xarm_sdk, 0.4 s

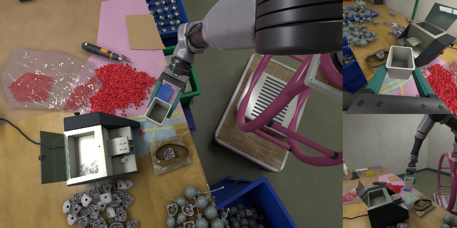R 580 -547 874, 84 0 -55, 3 -100 5, 60. Camera 760 -444 1505, -28 -9 -96, -47 88 5
arm.set_servo_cartesian([580.2, -546.6, 873.9, 175.3, -56.6, 5.5])
arm.set_gripper_position(636)

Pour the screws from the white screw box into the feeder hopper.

arm.set_servo_cartesian([624.6, -584.1, 946.8, 163.9, -44.5, 13.8])
arm.set_gripper_position(527)
